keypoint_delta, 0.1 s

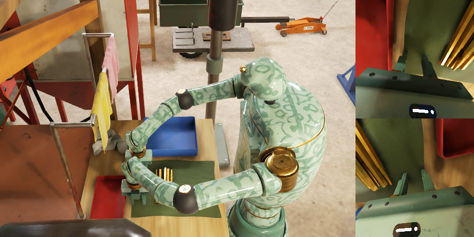R -166 1221 1016, 1 100 0, -100 1 -1, 34. L -164 1221 857, 1 100 0, 100 -1 1, 37. Base. Camera 1235, 0 66 75, 100 0 0

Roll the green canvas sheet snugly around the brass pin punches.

R500502499 L500503500496499500505499500 B500500500
